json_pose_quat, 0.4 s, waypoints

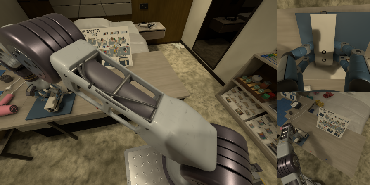R 744 591 75, 0 0 -100, 1 100 0, 39, tips 19 -27 145, 18 28 146, -18 28 146, -18 -27 145. Base. Camera 292 175 559, 62 -12 -78, -20 -98 0
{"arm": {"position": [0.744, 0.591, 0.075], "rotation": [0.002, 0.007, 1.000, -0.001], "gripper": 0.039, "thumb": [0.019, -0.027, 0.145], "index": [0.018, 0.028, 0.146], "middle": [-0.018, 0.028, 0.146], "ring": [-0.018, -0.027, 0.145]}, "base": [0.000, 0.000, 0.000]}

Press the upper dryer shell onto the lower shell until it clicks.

{"arm": {"position": [0.744, 0.591, 0.068], "gripper": 0.024, "thumb": [0.019, 0.011, 0.125], "index": [0.018, -0.025, 0.112], "middle": [-0.018, -0.025, 0.112], "ring": [-0.018, 0.025, 0.113]}}
